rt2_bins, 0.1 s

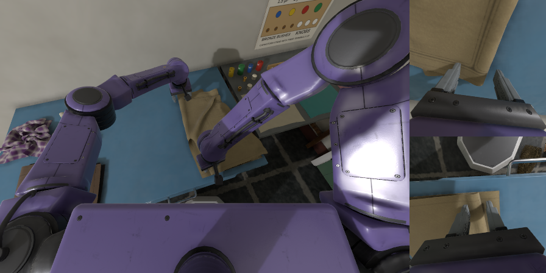R 297 -22 824, 0 0 -100, -42 91 0, 36. L 669 120 831, 20 6 -98, -28 96 0, 71. Base. Head 0 62. Camera 115 0 1432, 47 0 -88, 0 -100 0

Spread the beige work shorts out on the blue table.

0 128 128 127 128 128 128 157 128 128 127 128 128 128 63 128 128 128 128 128
